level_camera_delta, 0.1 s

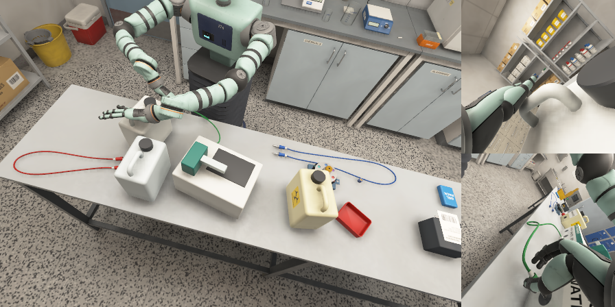R -187 795 703, -8 98 -20, 92 0 -40, 27, tips 12 19 105, 20 58 105, 5 59 105. L -296 693 524, -46 89 -2, 89 46 8, 27, tips 52 -85 62, 23 -121 81, 4 -129 86. Base. Camera 853, 9 85 52, 99 -11 0

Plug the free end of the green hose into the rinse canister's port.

R500501500500500500499t500501500i500501500m500500500 L493500488499500500498t495498500i500500500m499500499 B500500500
